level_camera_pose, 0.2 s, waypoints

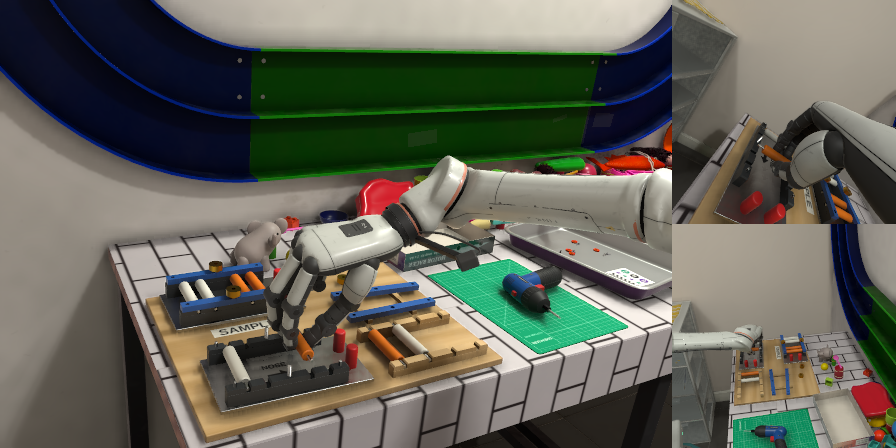R -18 464 753, -37 93 -7, -85 -37 -37, 12, tips 21 49 176, 34 82 178, 8 83 178, -14 60 80, -31 59 72. Camera 539, 2 37 93, 100 -7 0
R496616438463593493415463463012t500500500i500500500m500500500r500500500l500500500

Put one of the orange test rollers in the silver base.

R496621438464593493414464463000t501510497i499494498m500497499l501500501
